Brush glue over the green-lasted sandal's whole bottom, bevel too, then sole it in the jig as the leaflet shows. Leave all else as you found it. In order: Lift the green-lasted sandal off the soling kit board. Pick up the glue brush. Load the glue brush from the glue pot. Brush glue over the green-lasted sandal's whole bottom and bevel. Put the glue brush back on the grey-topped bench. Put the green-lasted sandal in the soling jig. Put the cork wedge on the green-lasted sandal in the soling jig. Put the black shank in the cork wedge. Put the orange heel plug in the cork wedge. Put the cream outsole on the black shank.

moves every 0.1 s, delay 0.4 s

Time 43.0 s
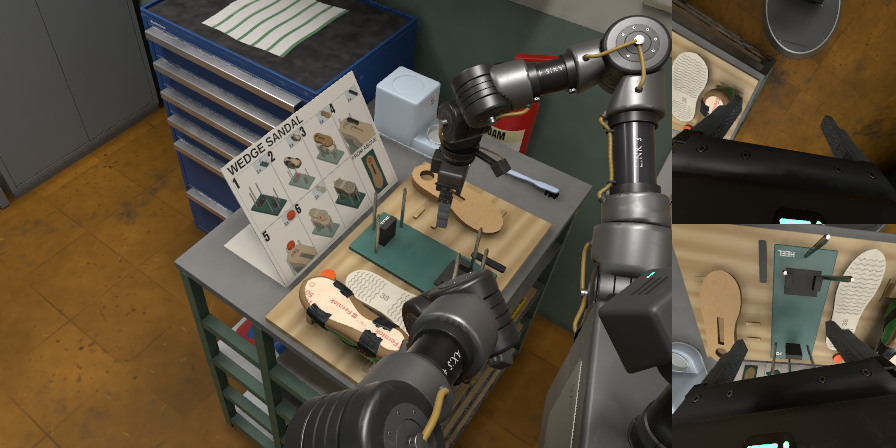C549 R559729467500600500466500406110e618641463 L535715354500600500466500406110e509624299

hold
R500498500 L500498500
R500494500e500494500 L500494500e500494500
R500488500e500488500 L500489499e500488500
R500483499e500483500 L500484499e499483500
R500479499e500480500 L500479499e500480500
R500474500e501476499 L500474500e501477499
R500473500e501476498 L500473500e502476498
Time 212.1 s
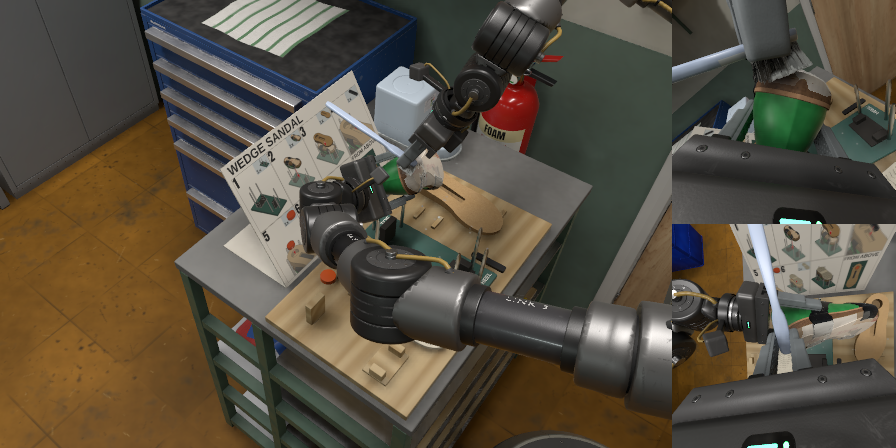C549 R533688454453586520549507587017e600606485 L535708466570528566533569436074e520661364

R505515512489480498500 L500502499513500496500
R506515510495486499500 L501500497512500496500
R505511508498492499500 L500499497509500497500
R502504501500499499500 L500497499502500499500
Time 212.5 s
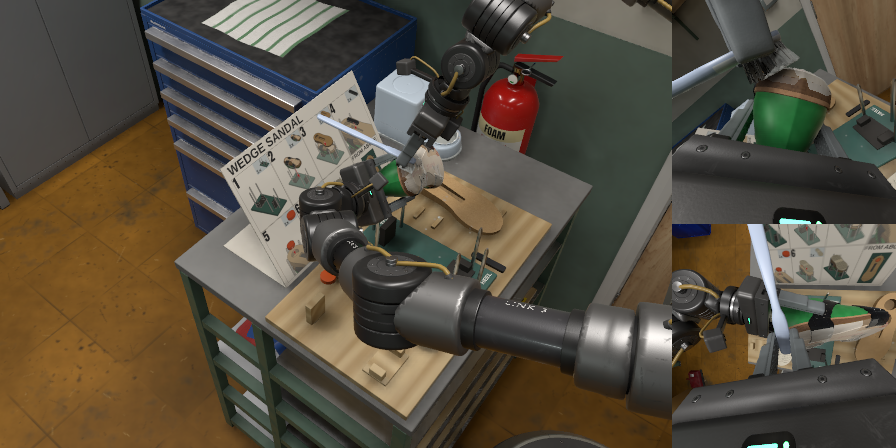C549 R532690458463592490527521594017e609614500 L535709467571520568535573441073e522668363

R499497495501504500500 L501495500496500501500
R496490489503510501500 L501493500492500502500
R495487485507516501500 L501493500489500503500
R498488484513521504500e480476469 L502493500489500503500
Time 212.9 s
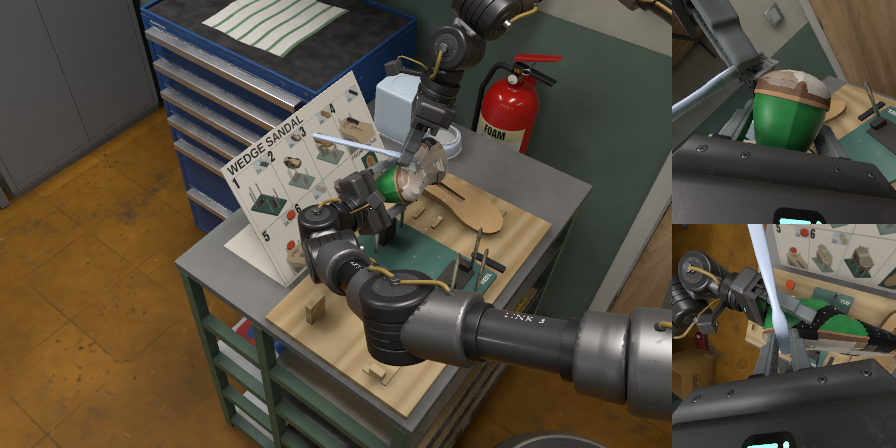C549 R533695462467592477512528595017e611618504 L535711466572508569538579452073e525674364

R501490486519524507500 L501494499492500503500
R503492489518521509500 L501496499494500502500
R502494492513514508500 L500497499496499501500
R500499498503503501500 L501498500500499499500
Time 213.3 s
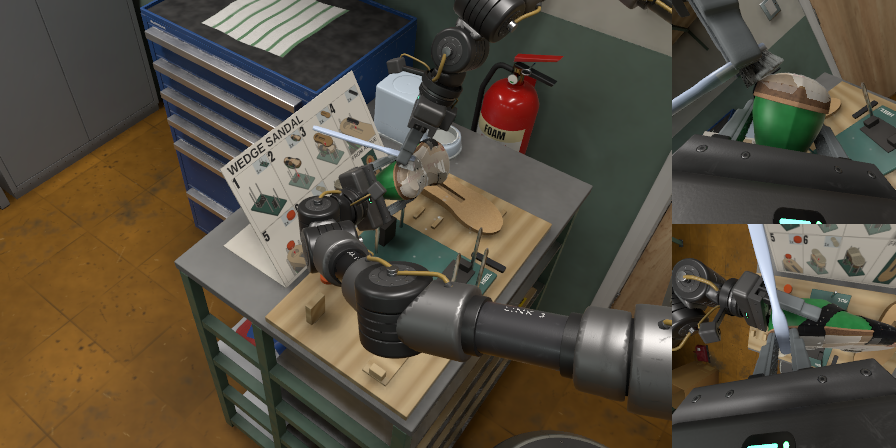C549 R532691458463592491529521593017e606611496 L535709467571520568535573442073e521665363

R499503505493492495500 L500500501503500498500
R499506511485483492500 L501501501506501498500
R499509514481477492500 L501502501508500497500
R502512515483477495500 L501502500511500496500
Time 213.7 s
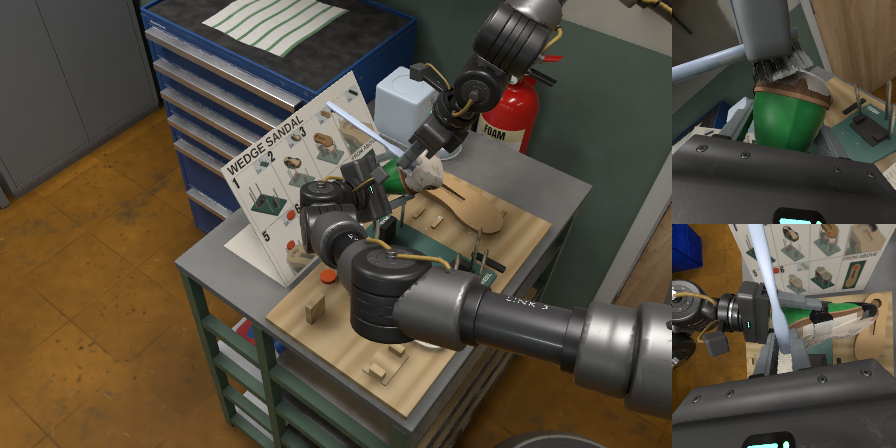C549 R533688454454586520550506586017e600606484 L535708466570528566533569436073e520661363

R504515513489480498500 L500502498513500495500
R505515510494486499500 L500500497512500496500
R505511506499492499500 L500499498509500496500
R503504501500499499500 L501497499503500499500
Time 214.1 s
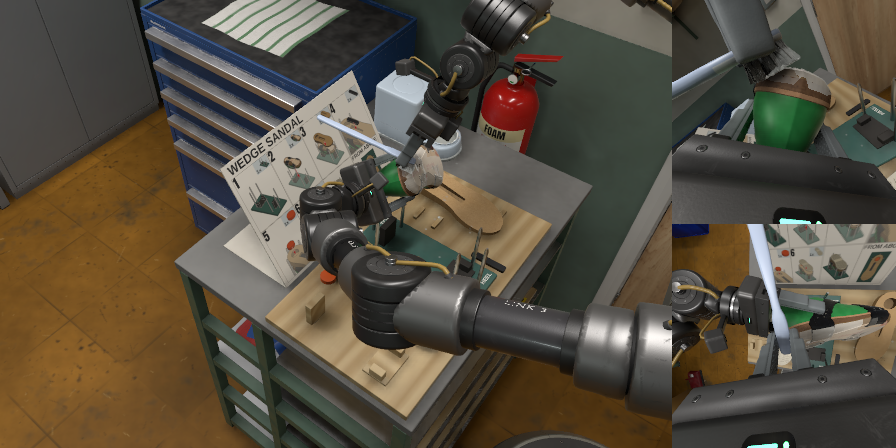C549 R532690458463592491529521594017e608614499 L535710467571520568535573441073e522668363

R500497495500504500500 L501495500496500501500
R496490490503510501500 L501493500491500503500
R495487485508515502500 L501493500489500503500
R497488484514521504500 L501493499490500503500
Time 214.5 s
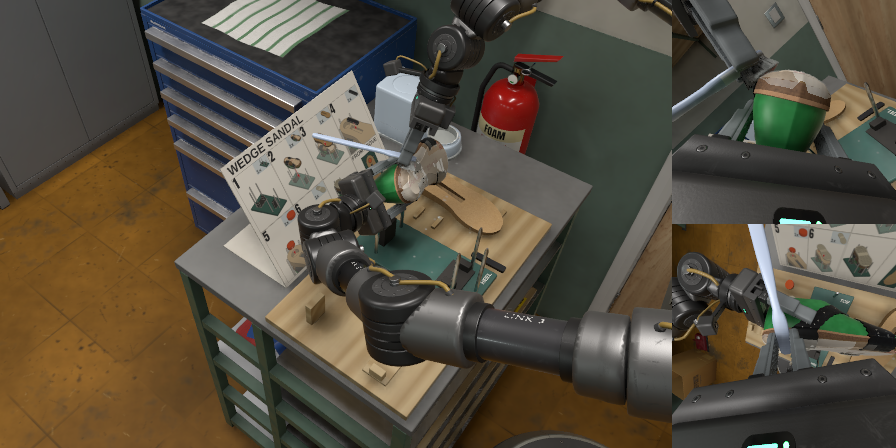C549 R533695462467592478513527595017e611618503 L535711466571507570539579452073e525675363

R500491485518524506500e474475458 L501494499492500503500
R502493489517521508500 L501496499494500502500
R502494492513514508500 L500497499496500501500
R501499499503502502500 L500499500500500499500
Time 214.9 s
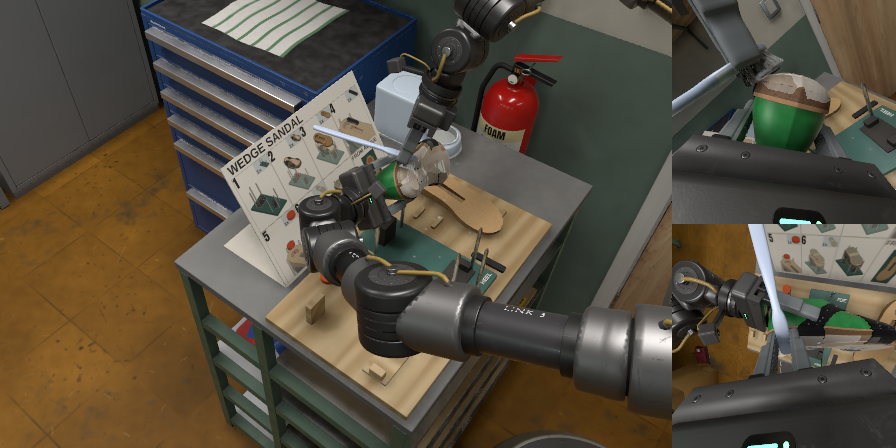C549 R532690458462592492529520593017e606612496 L535709467571520568535573442073e521665363

R499502506492491495500 L501500501503500498500
R499507512484482491500 L501501502506500497500
R499510514480476492500 L501502502509500497500
R503514515483476496500 L501502500512500496500
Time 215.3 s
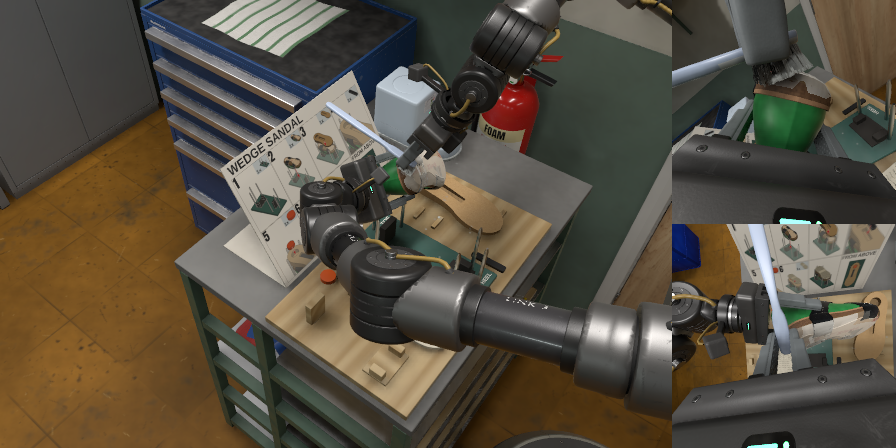C549 R532688454455587520551506586017e599606484 L535708466570528566533569436073e520660364

R506516514490480498500 L500502498514500495500
R508514513498487498500 L500501496514500495500
R507509510502492498500 L500500497512500495500
R506501507 L500500498508500497500
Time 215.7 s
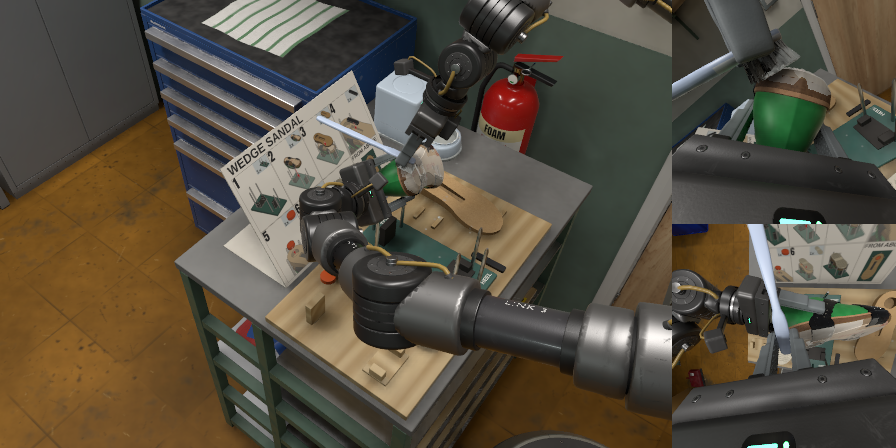C549 R532691458463593490528522594017e609614500 L535710467571520568535573442073e522668363

R505495506502499499500 L501501500504500498500
R506494510502499500500 L501500500502500499500
R508497516 L502499500502500499500
R511498526502500500500 L501499500
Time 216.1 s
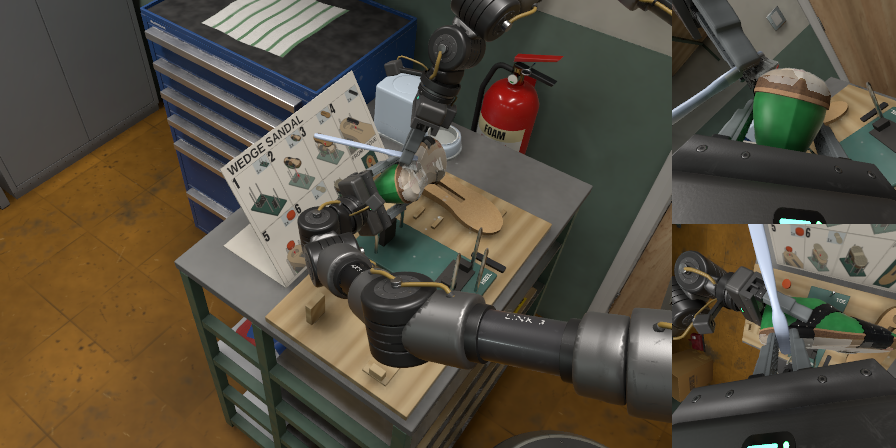C549 R534695463468593481512524596017e611617503 L535711466572503570540580455073e527678364

R513496536503500500500e518493512
R514492542503500500500
R515490540502499500500 L501499500501500500490
R513492532500498501500
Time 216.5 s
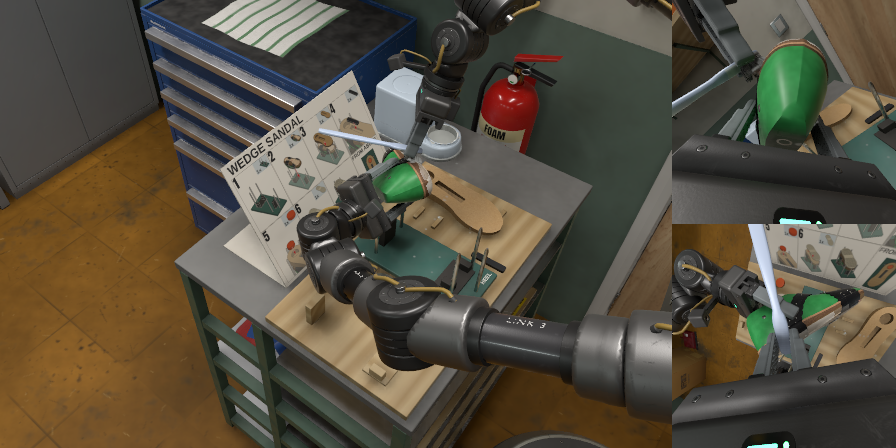C549 R537694469469593482511522597017e615615506 L535711466572501570541581457073e528680365

R510495522499498502500 L501498499
R505497512499499501500
hold
hold
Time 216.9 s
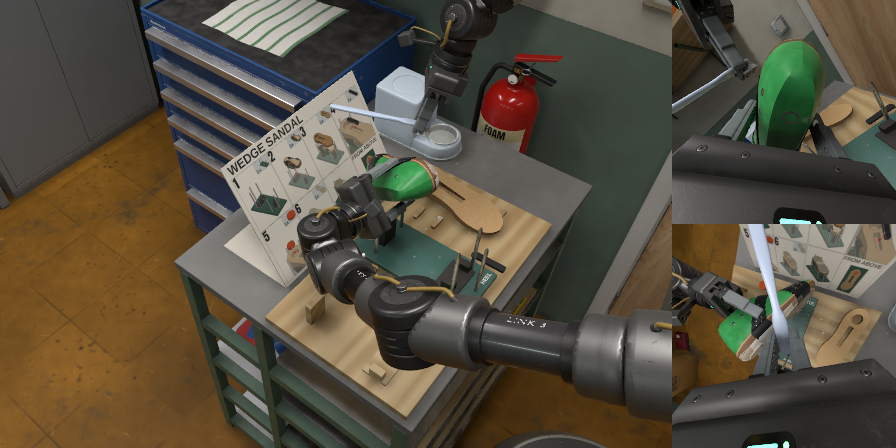C549 R543691486469594485510519598017e624613512 L535712467572500570541581458073e528680366

hold
hold
hold
hold
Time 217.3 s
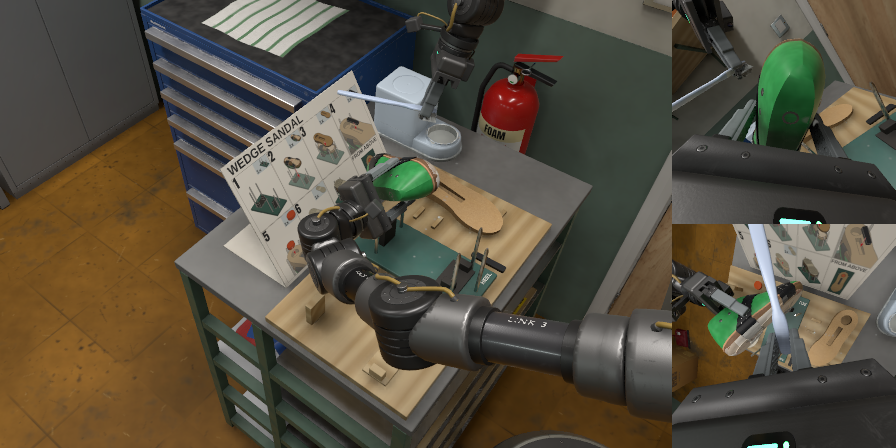C549 R545690490468593483509520598017e627613513 L535711467572500570541581458073e528680365

hold
hold
hold
hold
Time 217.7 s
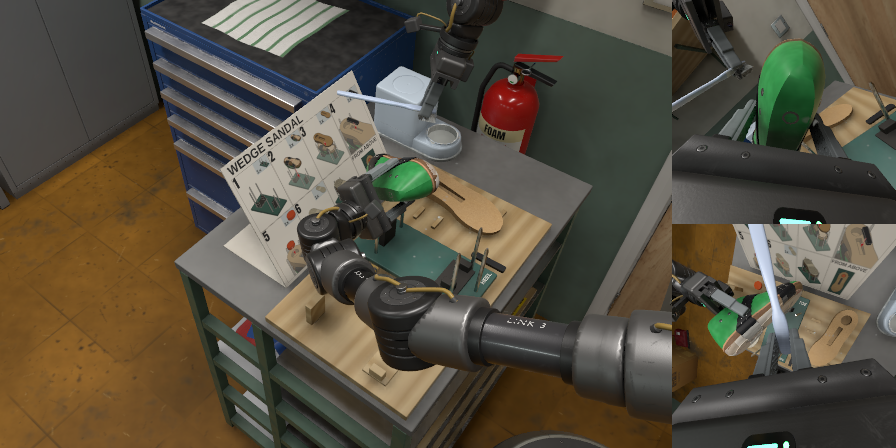C549 R544690490468593484509520598017e627613513 L535711467572500570541581458073e528680365

hold
hold
hold
hold
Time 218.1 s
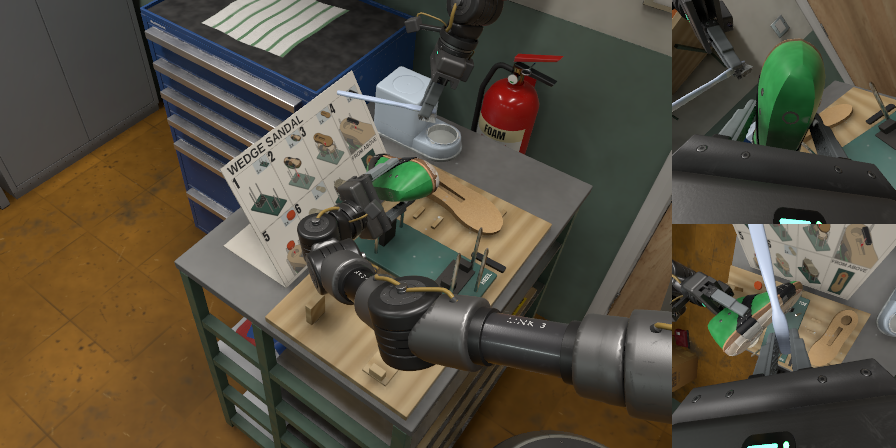C549 R544690490468593484509520598017e627613513 L535711467572500570541581458073e528680365

hold
hold
hold
R502493495497499502500 L501492499
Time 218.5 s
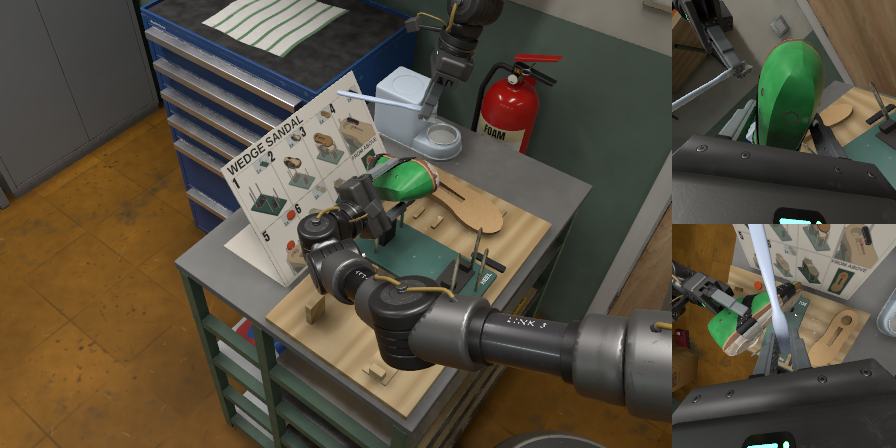C549 R544690490468593484509520598017e627613513 L535711467572500570541581458073e528680365

R504486489495499505500 L501484499
R507479484492499507500 L501478498500501500500
R510476479489499508500 L503476497500502500500
R511474476487499510500 L505477494500504500500
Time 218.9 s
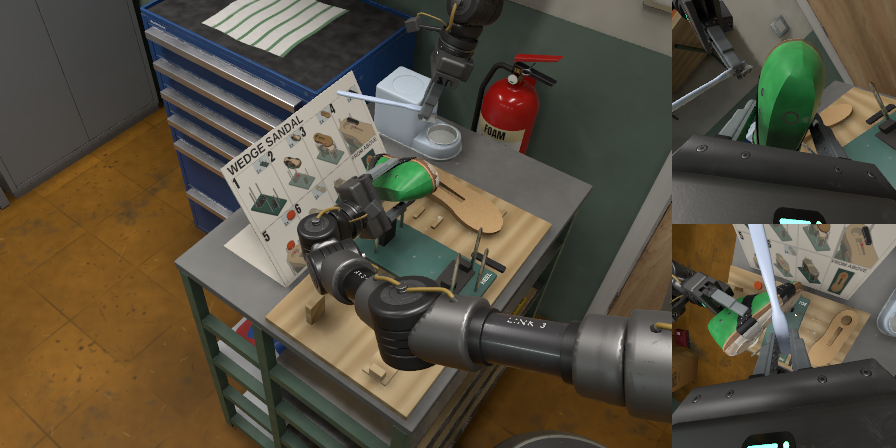C549 R544690490468593484509520598017e627613513 L535711467572500570541581458073e528680365

R512476474486499511500 L508479490500506500500
R512478473485498511500 L510481486499509499500
R512481472485498511500e529516513 L511483483499511499500
R511485472485499511500 L513484481499512498500
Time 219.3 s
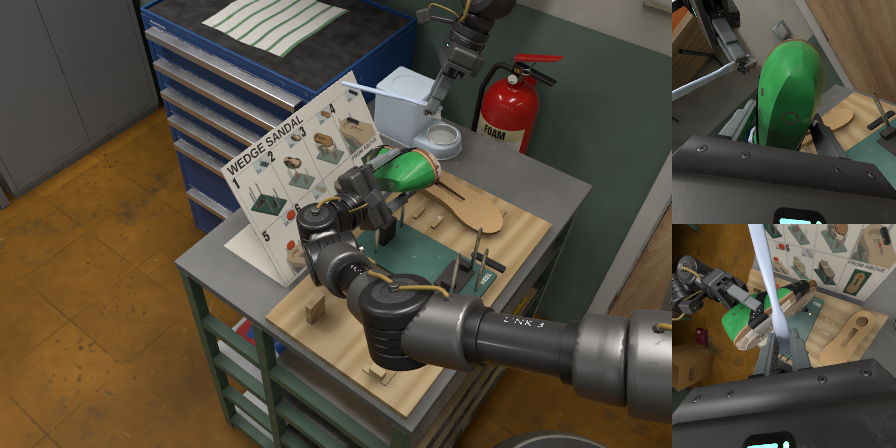C549 R547681483459586471505534594017e638615520 L535703466573501569540580456073e523673362

R511489475486499510500 L513484481499512498500
R509492482490499508500 L513485482499512499500
R506495488493499505500 L512486483499511499500
R503498493 L509488486499509499500
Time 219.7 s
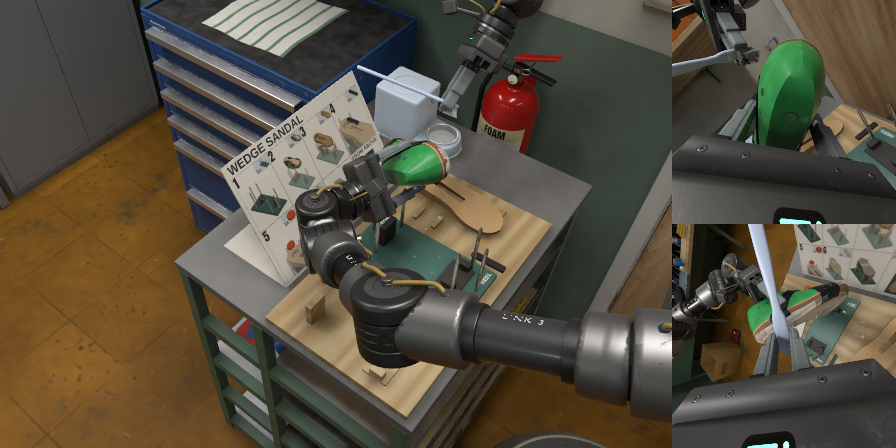C549 R552672472447571454496552585017e650622525 L540696460582502558534579449073e520668360

L506491489500507499500
hold
L502498498
hold
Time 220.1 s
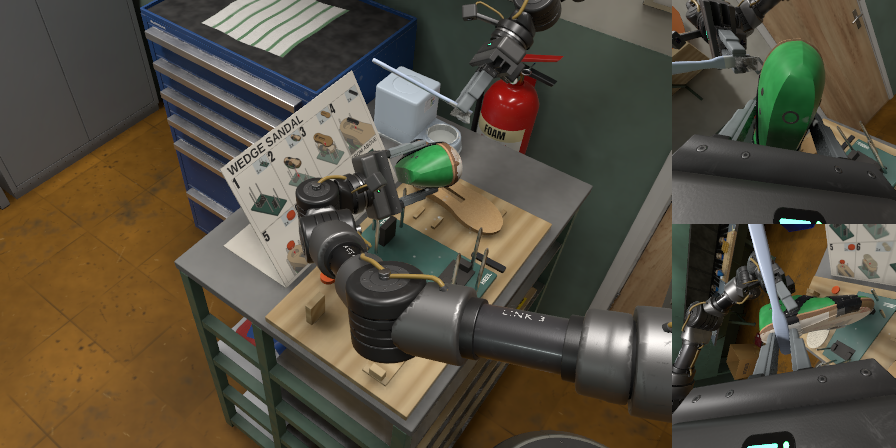C549 R555669465441559444490563577017e655627527 L545690453590501543527577442073e519664359

L501498500500500499500
R501499500500500501500
L500499499
hold
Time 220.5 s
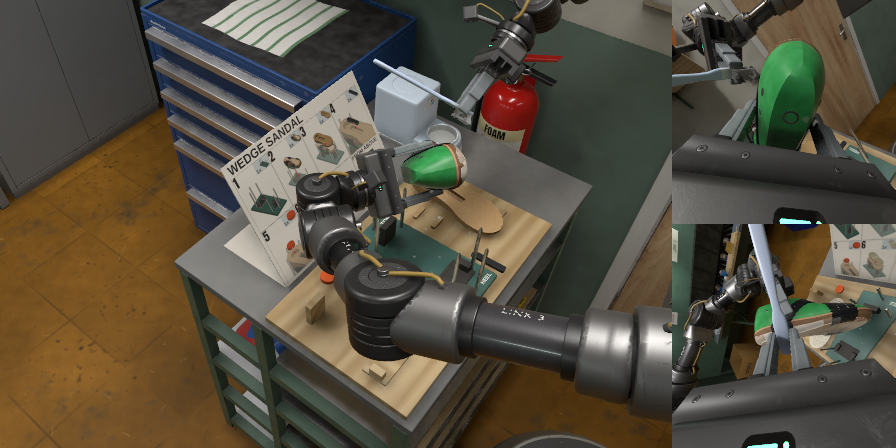C549 R555669464441558444489563577017e655627527 L546689451592501539524577440073e519663359

hold
hold
hold
hold
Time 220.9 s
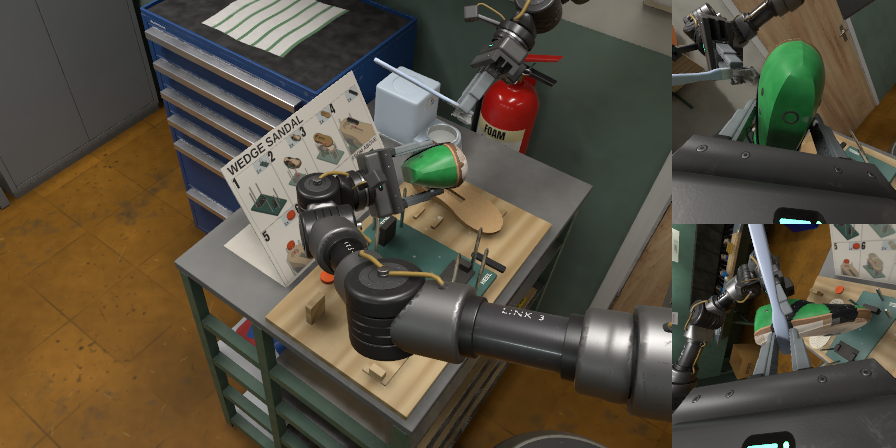C549 R555669465441558444489563577017e655627527 L546688451592501539525576440073e519663359

hold
hold
hold
hold
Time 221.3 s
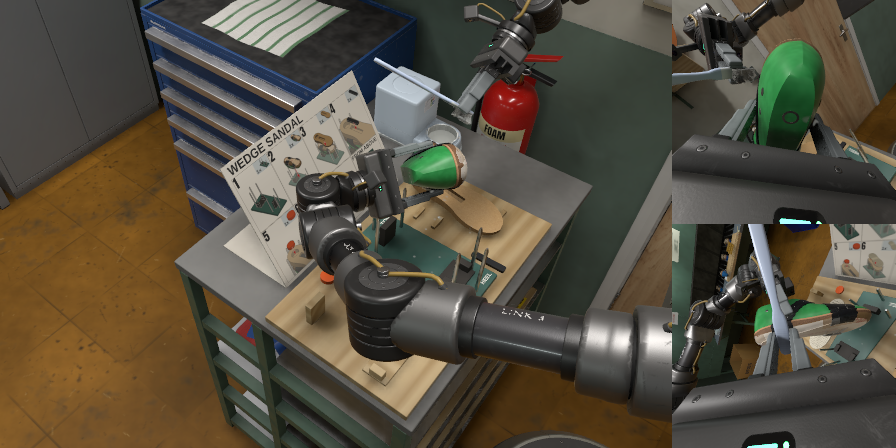C549 R555669465441558444489563577017e655627527 L546689451592501539525576440073e519663359

hold
R498500493501500499500
R495499485502501498500
R493498475504504497500
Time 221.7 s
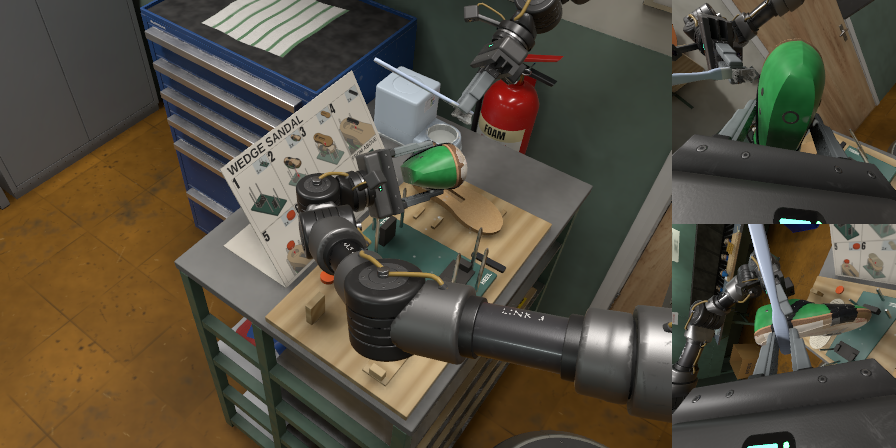C549 R555669465441558444489563577017e655627527 L546689451592501539525576440073e519663359

R492497468506507496500
R494497471506508496500
R496498479505507497500e477479487
R497500488503504498500
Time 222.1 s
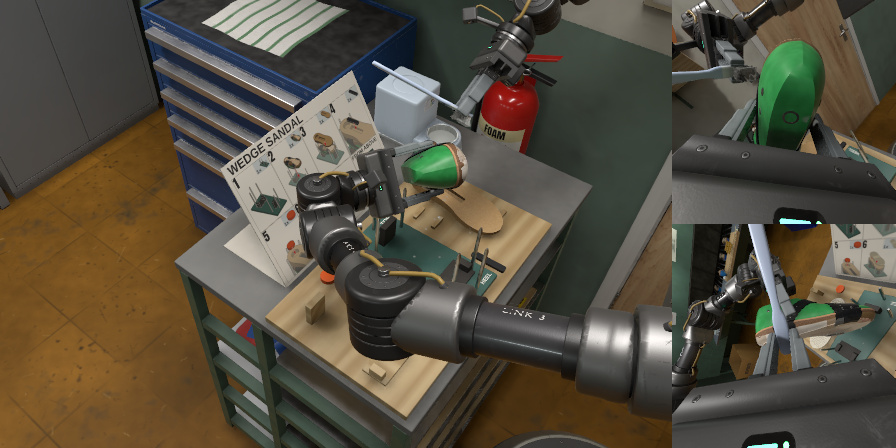C549 R554669461441560446491562578017e650625526 L546689451592501539525576440073e519663359

R498503494502503499500
R499503494504508499500
R500501490507514499500
R501498484511522500500
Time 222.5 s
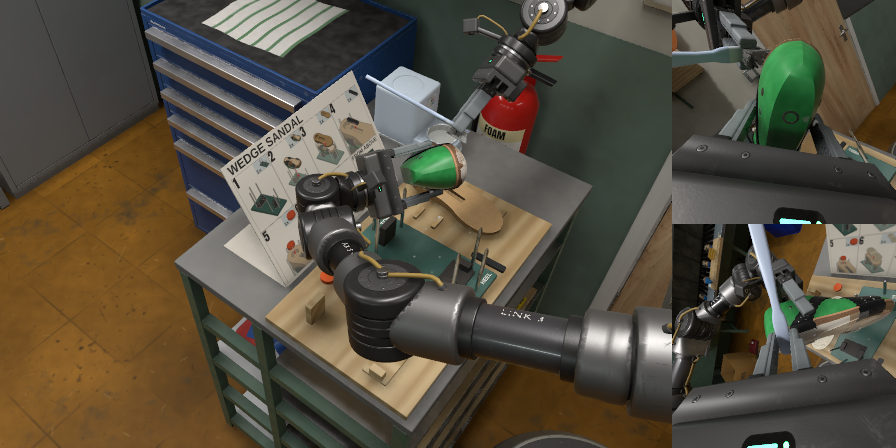C549 R551668450439567457503556583017e640617521 L546689450592501539525576440073e519663359

R503497481513526501500
R503497484511524504500
R502498490508517504500
R501499499503505500500
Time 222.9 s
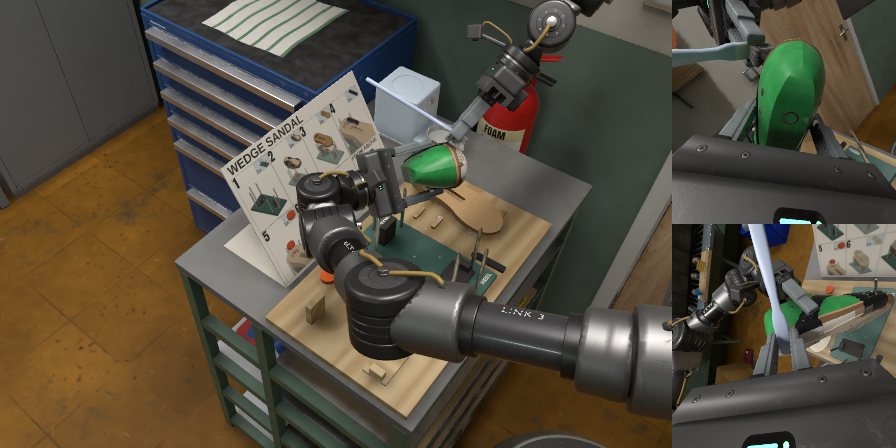C549 R551669448435570472516549585017e630608513 L546689451592501539524576440073e519663359

R499501507497493496500
R497503514491483493500e533537551
R495504517487478493500e540547554
R495503514488479496500
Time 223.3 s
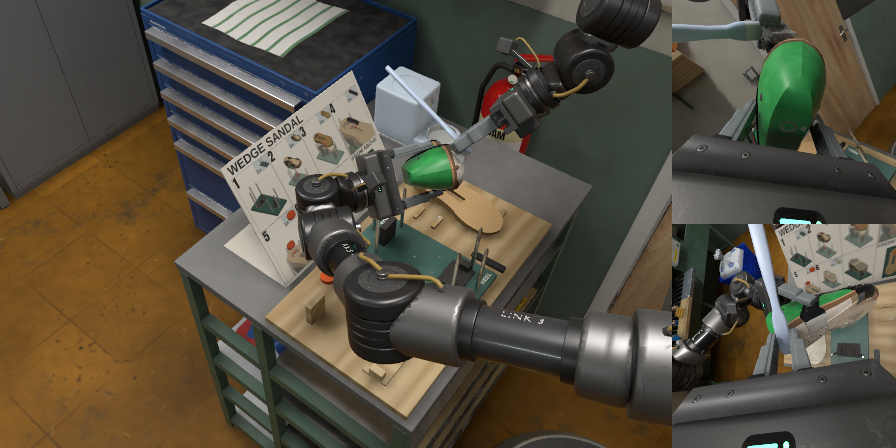C549 R552668441428569501539539584017e617593494 L546688450592501539525576440073e519663359

R496502508491485499500
R497499498498498500500
R500497490506510499500
R503497484512520500500
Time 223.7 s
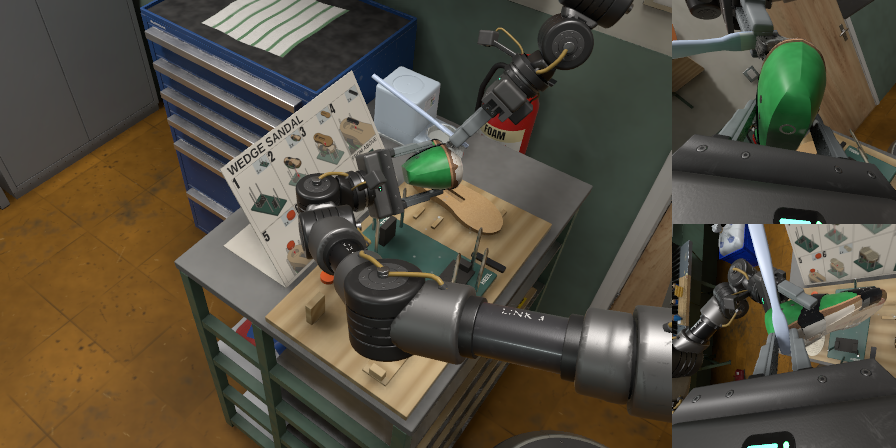C549 R550669447438575476523547585017e630609513 L546689451592501539525576440073e519663359

R504497483515525502500
R503497485513523505500
R501497490510517505500
R500499498503505501500
